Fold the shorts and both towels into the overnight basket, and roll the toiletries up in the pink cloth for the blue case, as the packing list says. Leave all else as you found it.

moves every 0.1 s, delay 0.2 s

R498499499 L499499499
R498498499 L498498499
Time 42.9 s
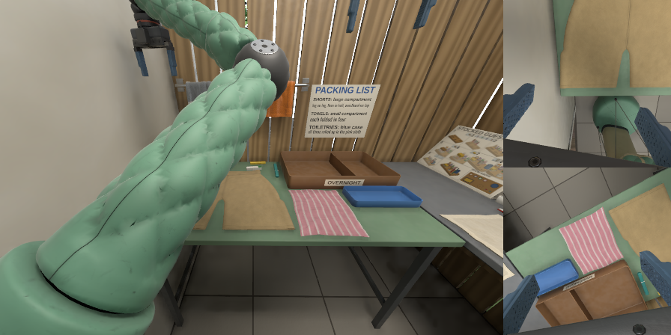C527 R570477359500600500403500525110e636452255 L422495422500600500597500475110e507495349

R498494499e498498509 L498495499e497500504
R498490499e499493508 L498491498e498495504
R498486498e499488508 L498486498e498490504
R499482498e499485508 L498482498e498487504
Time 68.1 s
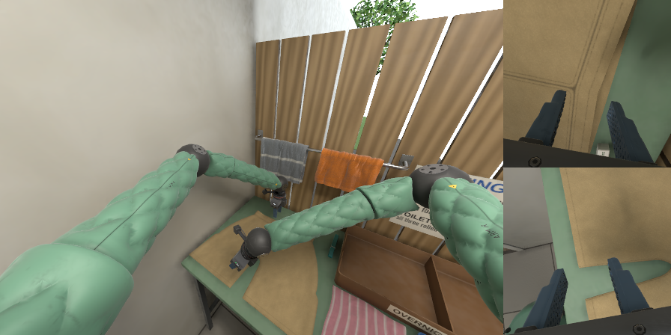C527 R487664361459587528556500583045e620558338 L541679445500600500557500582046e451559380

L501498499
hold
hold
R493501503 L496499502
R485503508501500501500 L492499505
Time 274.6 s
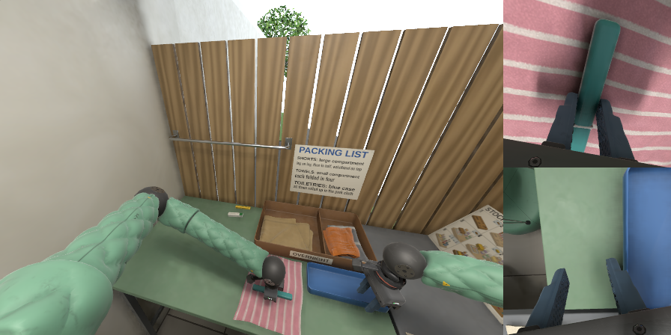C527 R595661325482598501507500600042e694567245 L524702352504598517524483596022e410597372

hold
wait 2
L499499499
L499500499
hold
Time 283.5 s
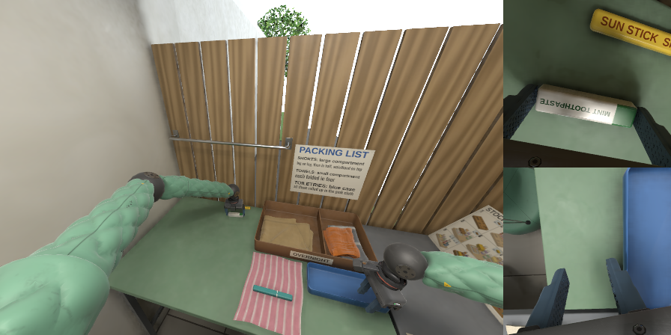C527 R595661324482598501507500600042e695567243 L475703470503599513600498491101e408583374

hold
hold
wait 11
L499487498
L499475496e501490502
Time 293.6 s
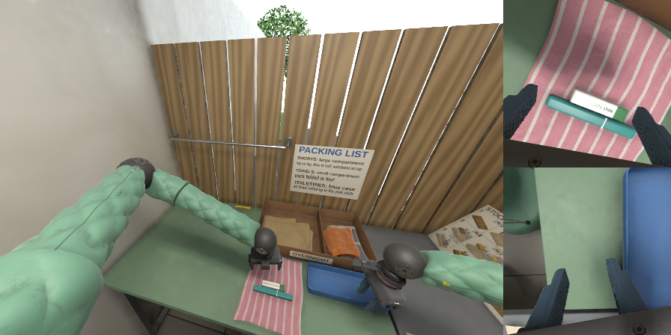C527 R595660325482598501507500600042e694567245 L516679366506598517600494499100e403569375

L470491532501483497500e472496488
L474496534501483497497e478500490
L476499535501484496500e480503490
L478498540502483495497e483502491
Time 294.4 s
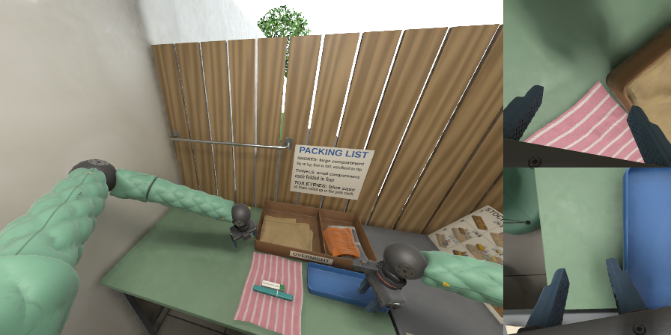C527 R596661325482598501507500600042e695567244 L494674397507597523588483545088e378566364

L485499553502482494500e503507501
L487500551501483494497e508506504
L489500551502483495500e513506507
L491500550502483495497
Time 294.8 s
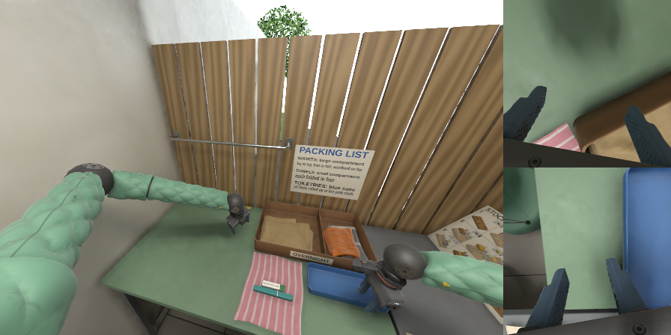C527 R596661325482598501507500600042e695567244 L488674419508596526571476566082e376569362

L492500549501483495500
L494502547501485495497
L496505547501486495500
L497507546501487496497
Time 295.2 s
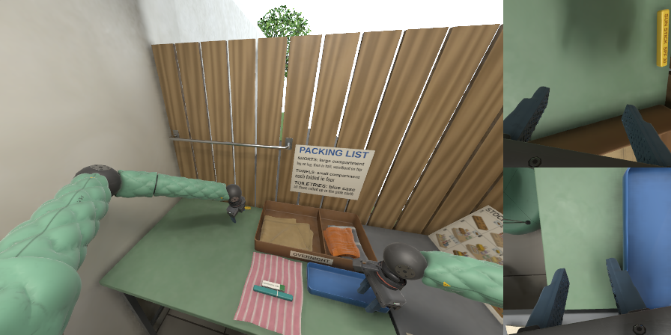C527 R596661325482598501507500600042e695567244 L484675441508595529550471581076e379571364

L498509546501488496500e531514513
L500512542501488496497e534515513
L501512541501488496500
L502513537501489496497
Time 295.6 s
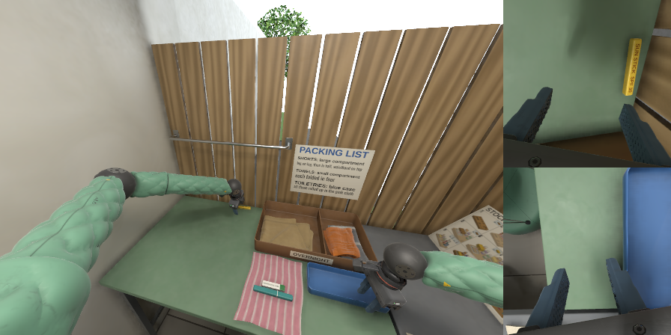C527 R596661325482598501507500600042e695567244 L483679461508595531532468589070e388575367

L502515531501491497500
L503515526501494497497
L503517523501497498500
L502519519500499500497
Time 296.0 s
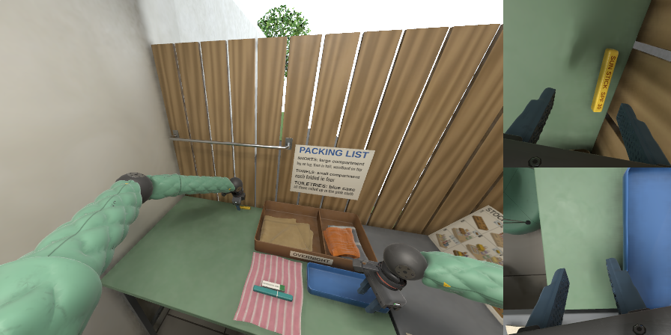C527 R595661324482598501507500600042e695567244 L484686477508594533516466593064e399582371

L503519515
L502511508501500500497
hold
L498498498501500500497
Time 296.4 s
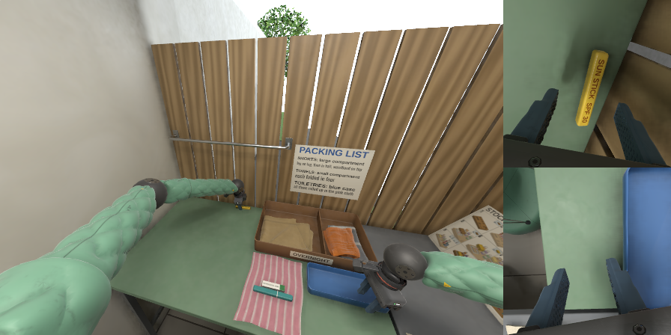C527 R595661324482598501507500600042e695567243 L485694485509594533514466593058e410589373

hold
L499499499500500500497
L500499499
L500499499500500500497
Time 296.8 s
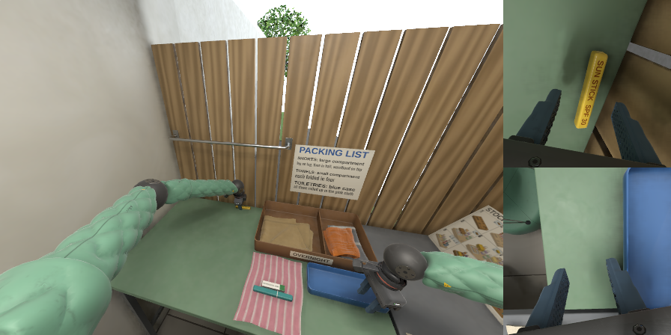C527 R595661324482598502507500600042e695567244 L485694485509594534514465593052e410590373

hold
L499498499500500500497
hold
L499498498500500500497
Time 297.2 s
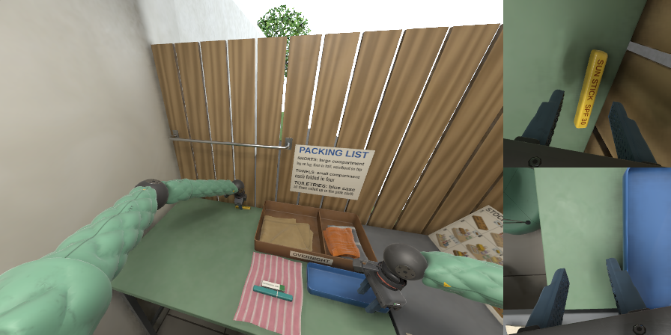C527 R595661324482598501507500600042e695567243 L485695485508594533514466593046e411590373

hold
L498498499500500500497
hold
L499499499500500500497
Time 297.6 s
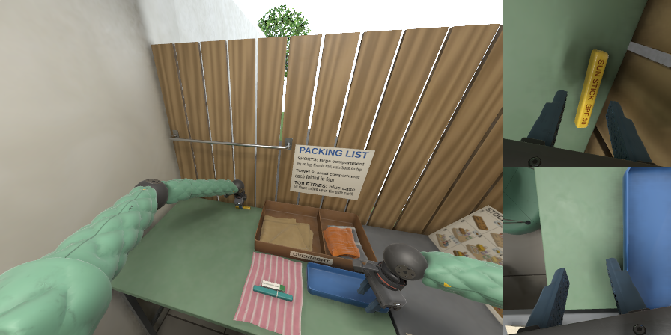C527 R595661324482598501507500600042e695567244 L485694485508594533514466593040e411590373

hold
L500499500500500500497
L500500501
L501501502500500500497
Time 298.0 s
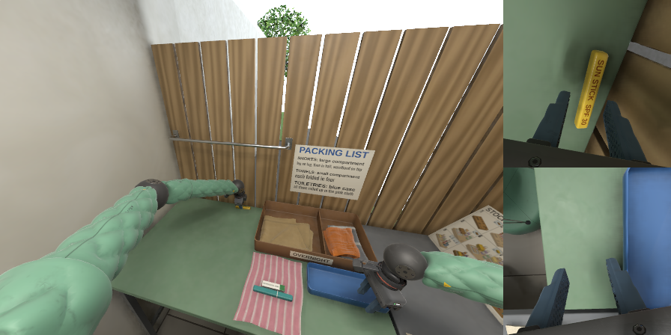C527 R595661324482598501507500600042e695567244 L485695485508594533514466593034e411590373

L501502503
L501502503499500500500
L501503502
L502503501
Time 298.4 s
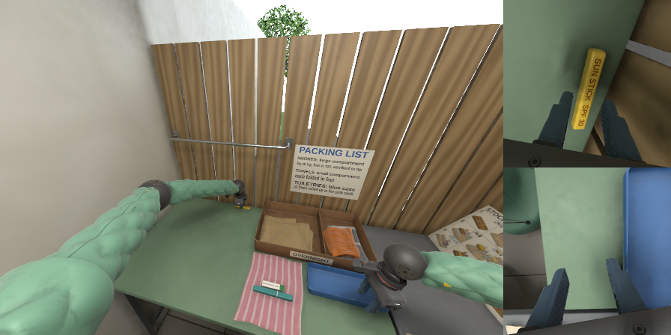C527 R595661324482598501507500600042e695567244 L486696486508594533514466593031e413591373

L501503501500499500500
L500502501499499500497
L499503501
L500504501
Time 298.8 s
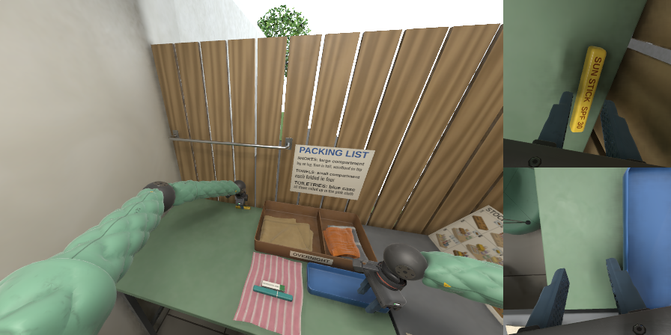C527 R595661324482598501507500600042e695567244 L487698487508595532514467594031e416593373

L500504500
L500503500
L499504500
L499504499
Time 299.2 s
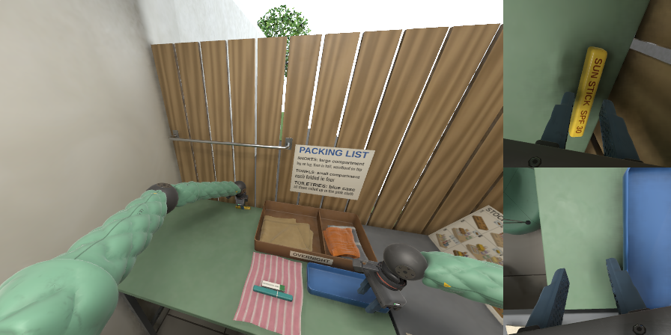C527 R595661324482598501507500600042e695567244 L487700488508595531514468594028e419594374

L499502499
hold
hold
L498498499
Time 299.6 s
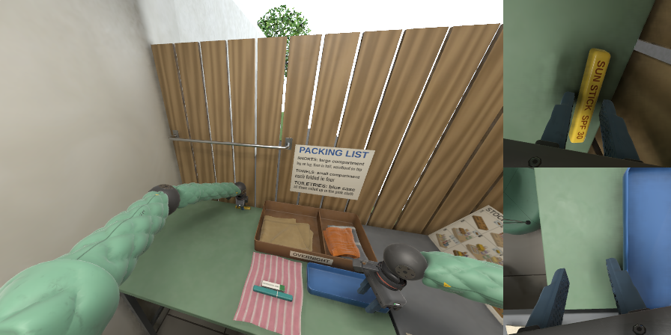C527 R595661324482598501507500600042e695567244 L488702488508595531514468594028e420596373

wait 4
L499498498500500500497
hold
L498498499
L498498499501500500497
hold
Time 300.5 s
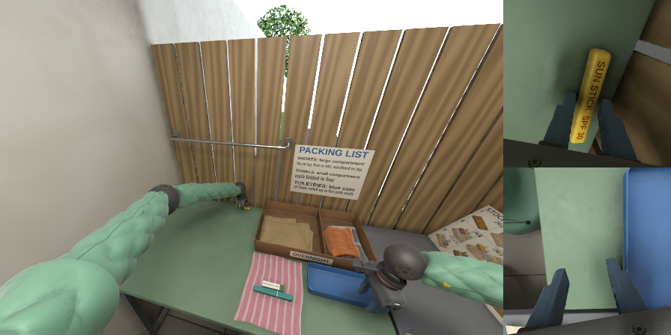C527 R595661324482598501507500600042e695567244 L487702488508595531514468594025e420596373

L499498499500500500497
hold
L499499499500500500497
hold
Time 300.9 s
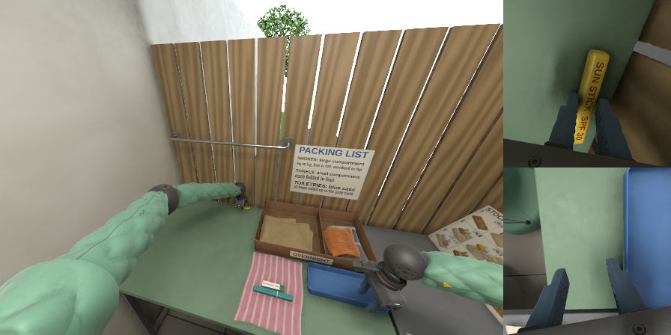C527 R595661324482598501507500600042e695567244 L487702489508595532514468594020e420596373

L499498498
hold
L499499499
hold
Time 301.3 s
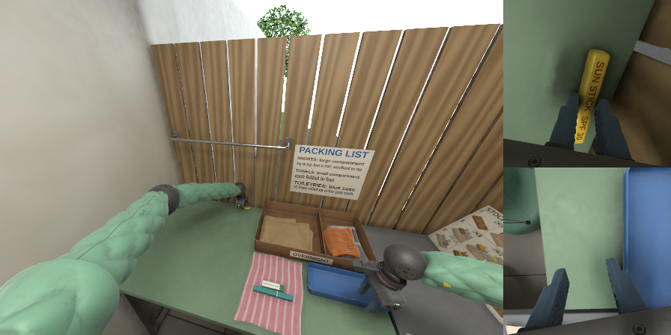C527 R595661324482598501507500600042e695567244 L487702488508595531514468594019e420596373

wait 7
L499496497500500499500
L498493495
L497489493
L497488491
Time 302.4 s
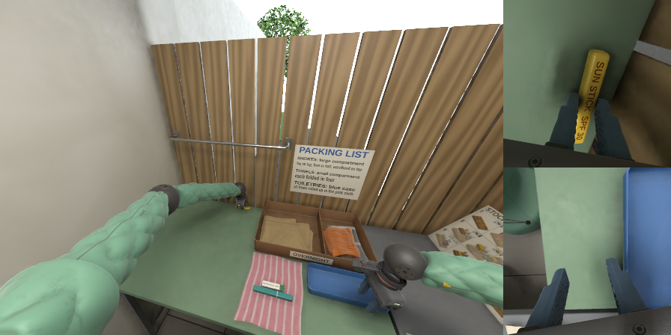C527 R595661324482598501507500600042e695567244 L487702488508595531514468594019e419596373

L497489490
L497491489
L497492490
L497493492
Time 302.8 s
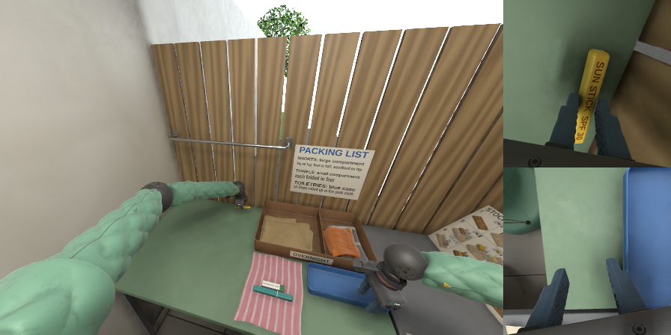C527 R595661324482598501507500600042e695567243 L486698485508595532513468594019e414593373

L498495495
hold
hold
hold
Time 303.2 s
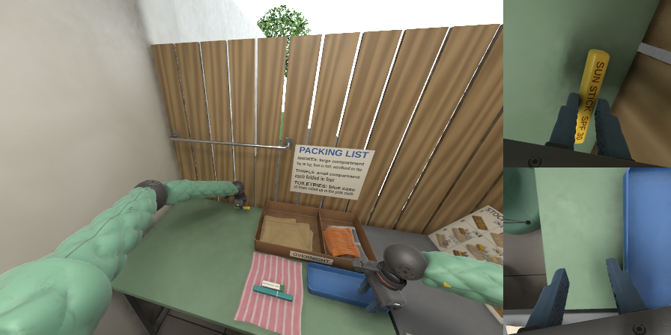C527 R595661324482598501507500600042e695567244 L486696482508595531513468594019e410591373

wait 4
L498495489500501500500
L497491480e492494499
L495488475
L495487474
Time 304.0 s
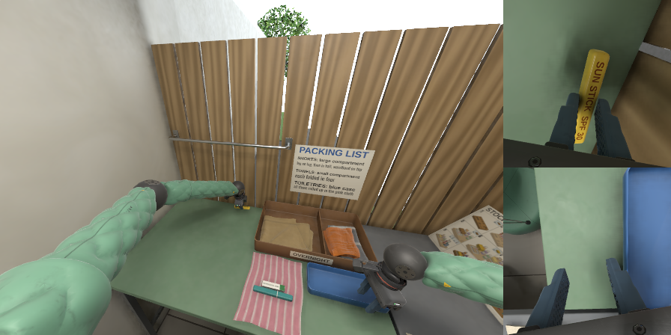C527 R595661324482598501507500600042e695567243 L486696480508595531514468594019e408590372

L495487472499501501500
L496487469
L496488467
L496488465499501500500
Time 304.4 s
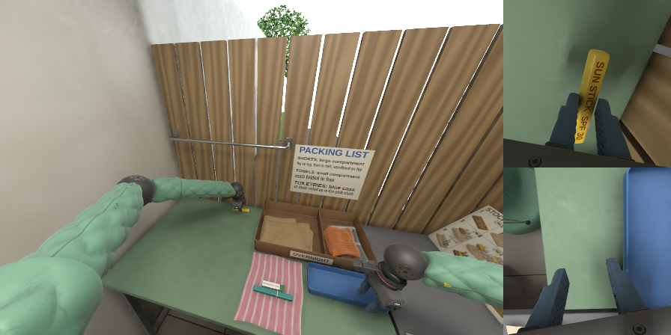C527 R596661324482598502507500600042e695567244 L485691470508595531515468593019e399584370

L496490462
L496491460499501501500
L497491458498501501500e486494494
L498491456498501501500e488493495
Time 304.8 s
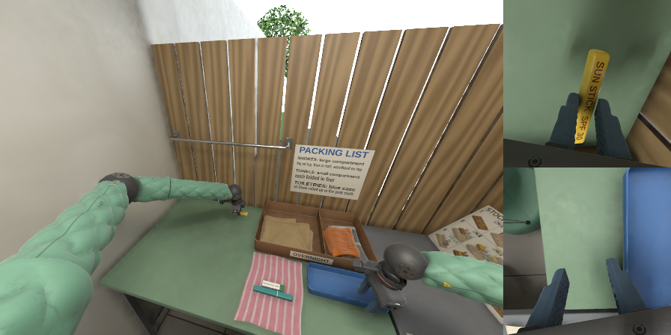C527 R596661325482598501507500600042e695567244 L483686455508595530516469594019e388580367

L498491453498501501500e487495494
L499493452498501500500e487498493
L500493450498501500500e488500493
L501493451498501501500e491498495
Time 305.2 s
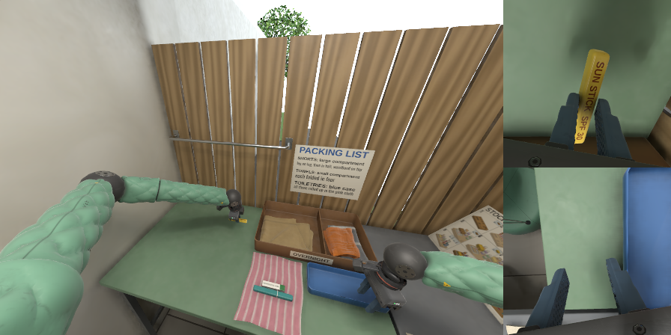C527 R596661325482598501507500600042e695567244 L483683437507596529518471594019e379576363

L503494451497501501500
L505495452
L506497454498501501500
L509498455498501501500
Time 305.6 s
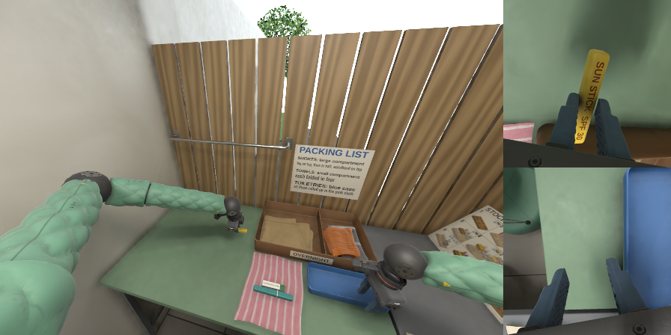C527 R596661325482598501507500600042e695567244 L484680416507596526520473594019e373574359

L513499457498501501500e509504505
L518501457498501500500e514504508
L523501458498501500500
L525501459
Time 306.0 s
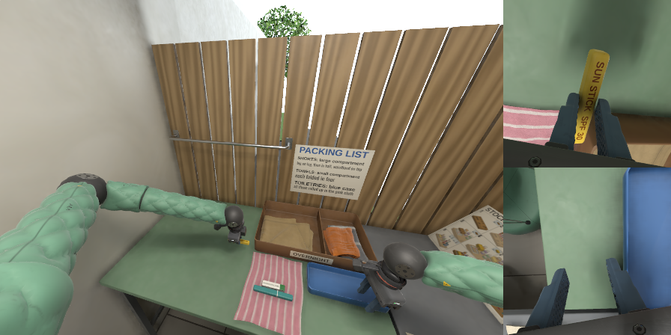C527 R596661325482598501507500600042e695567244 L488680397506597523521476595019e371576358

L527502461499501501500
L528503462498501501500
L528503465498501500500
L527503467499501500500e530511513
